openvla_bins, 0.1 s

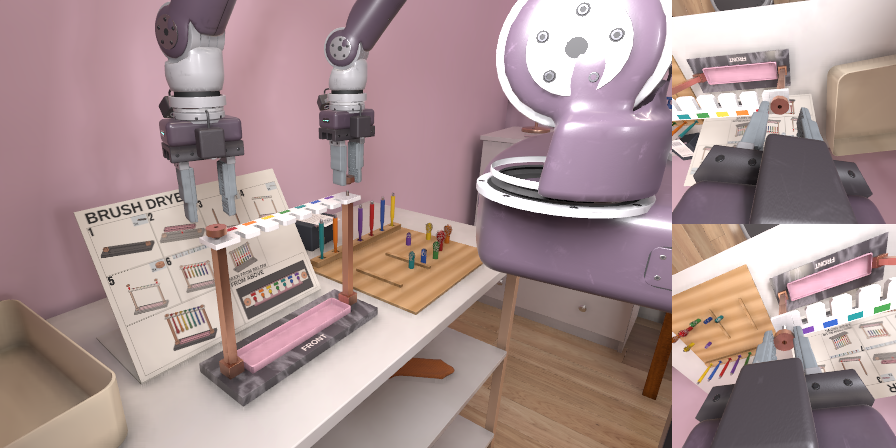R 21 -89 809, 1 94 34, -77 22 -60, 28. L -175 -22 598, 0 94 35, -84 19 -50, 42. Base. Camera 486, -1 -94 -35

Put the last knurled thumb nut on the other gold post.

128 128 128 128 128 128 1 129 128 129 128 123 126 114 128 128 128
